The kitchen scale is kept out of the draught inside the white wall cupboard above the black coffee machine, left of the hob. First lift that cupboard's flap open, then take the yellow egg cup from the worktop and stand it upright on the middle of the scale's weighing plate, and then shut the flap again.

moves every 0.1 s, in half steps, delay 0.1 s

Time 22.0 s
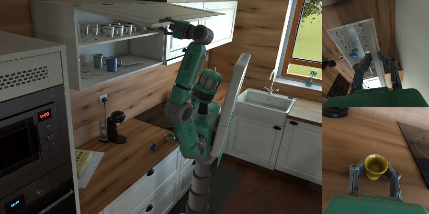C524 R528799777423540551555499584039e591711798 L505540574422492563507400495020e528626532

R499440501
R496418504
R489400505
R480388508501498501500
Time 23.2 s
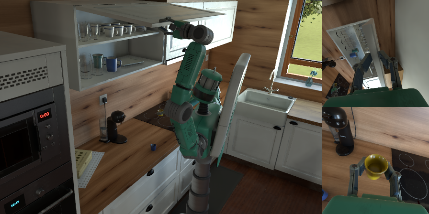C524 R510741783420539546550500587039e622693798 L505540574422491563507400495020e528626532

R469384508501496501500
R477382502500496500500e509470494
R484380498500496500500e509488497
R490380493499496501500e504496499
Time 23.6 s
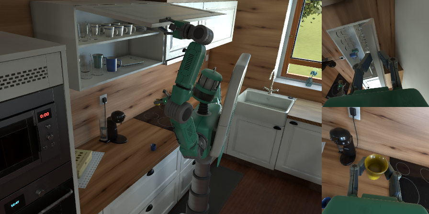C524 R503715784419539543547499588039e623685796 L505540574422491563507400495020e528626532

R496380493499496501500e500490497
R496380493501496501500e493478496
R494380491501496501500e487472496
R496380490500496500500e486464494
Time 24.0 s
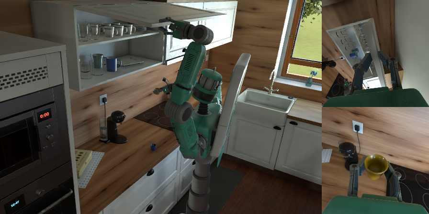C524 R501690783417539541544500590039e622681796 L505540574422491563507400495020e528626532

R497380491500496500500e485462493
R497378491501494501500e482458490
R497380491e480452486
R497378491499496501500e475452485
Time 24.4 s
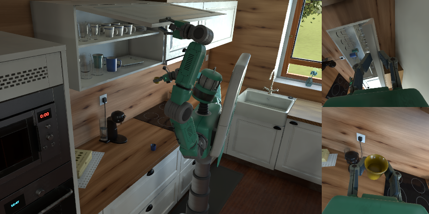C524 R500669781416539538541500591039e620675794 L505540574422491563507400495020e528626532

R496380490500496500500e471452484
R494382491500496500500
R497380491501496501500
R499378490500496503500
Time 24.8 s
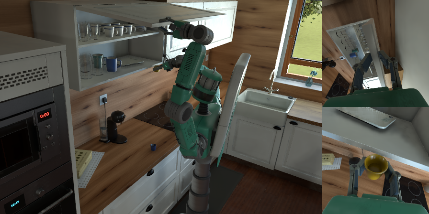C524 R499645779415540536539500592039e614664791 L505540574422491563507400495020e528626532

R499392493500496503500
R499412493
R500436497501498501500
R501454496
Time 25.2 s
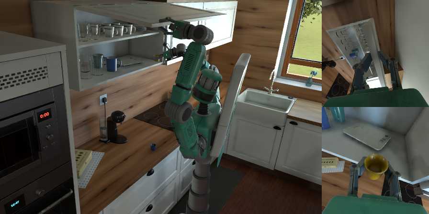C524 R498625778414539533536500593039e610653785 L505540574422491563507400495020e528626532

R501474499
R501488499500500500500
hold
hold
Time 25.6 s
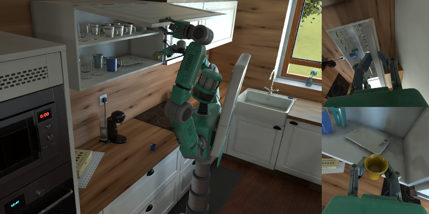C524 R498620777414539533536500593039e608650783 L505540574422491563507400495020e528626532

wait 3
R504500501
hold
R504498501
R503496500
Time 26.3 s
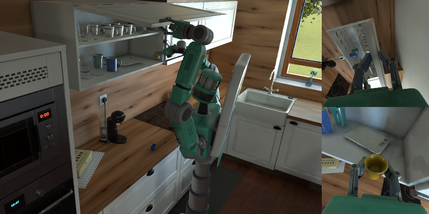C524 R498621778414539533536500593039e609650783 L505540574422491563507400495020e528626532

hold
R496498499
R470504495
R442512492
R414520489500502500500
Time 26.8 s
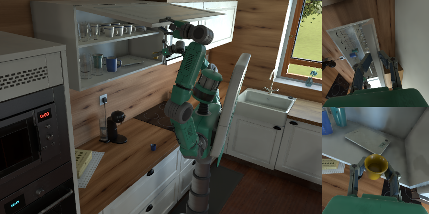C524 R494622777414539533536500593039e607650783 L505540574422491563507400495020e528626532

R398522490
R391522494500502500500
R390518504
R392512518501502501500
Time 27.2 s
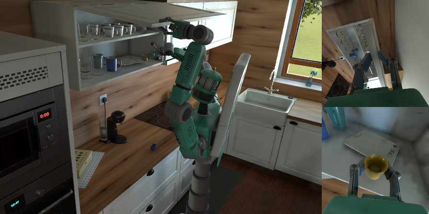C524 R470627776415540534537500593039e589645776 L505540574422491563507400495020e528626532

R393508528
R395504535501502501500
R399504536
R416502531500502503500
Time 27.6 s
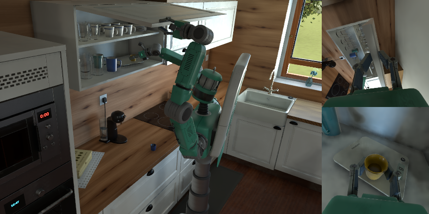C524 R450629782415540535538500593039e574645771 L505540574422491563507400495020e528626532

R437500524
R459496518
R474496511
R489496505
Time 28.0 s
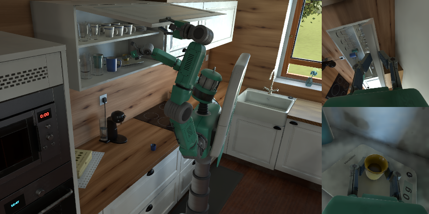C524 R437630787415540535539500592039e558648762 L505540574422491563507400495020e528626532

R500496503
hold
hold
hold
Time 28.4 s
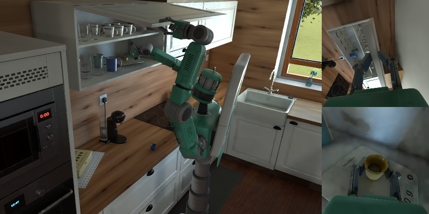C524 R436630787415539536539500592039e557648762 L505540574422491563507400495020e528626532

R510502499
R516508496
R514508497
R507504499500500500540
R503500497500500500540
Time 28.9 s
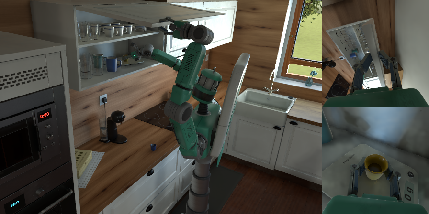C524 R438632787415539536539500592039e560648764 L505540574422491563507400495020e528626532

R503498500500500500540
R503498500500500500540
hold
hold
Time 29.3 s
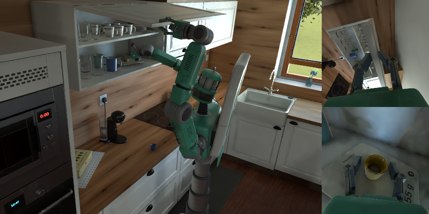C524 R438632787415539536539500592079e560648764 L505540574422491563507400495020e528626532

R507496499
R519494493
R536492488
R554490481
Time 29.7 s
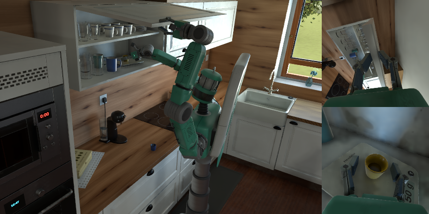C524 R439632786415539536539500592080e561647765 L505540574422491563507400495020e528626532

R570490474
R583486467
R590484463e569494531
R594484462
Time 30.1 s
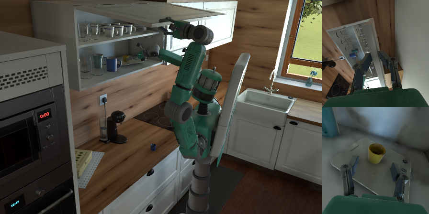C524 R452630781415539536539500592080e574645771 L505540574422491563507400495020e528626532

R594482462
R594476462
R587474463
R571476470
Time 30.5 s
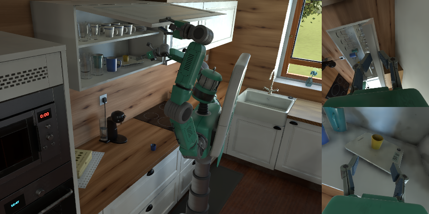C524 R473626772415538536539500592080e592643776 L505540574422491563507400495020e528626532

R553480480
R528486489
hold
hold
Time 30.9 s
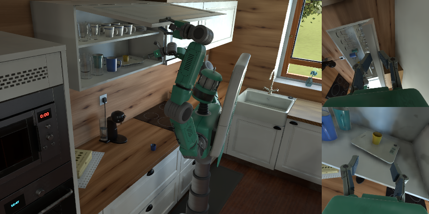C524 R482623768415539536539500592079e596643776 L505540574422491563507400495020e528626532

R503498500
R509498497 L503500500
R533500488 L501520501504500504500
R560504476 L497546503507500510500
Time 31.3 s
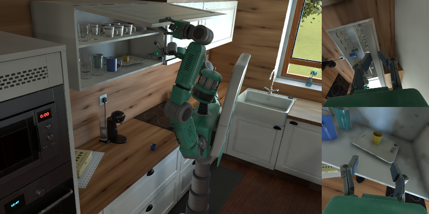C524 R482623768415539536539500592080e596643776 L505540574422491563507400495020e528626531

R573526472e542528526 L490574507510500516500
R573552474e535546539 L486592511512502519500
R548582490e529556542 L479606515512502521500e438614421
R525600500e525556537 L473612518512500521500e450618426
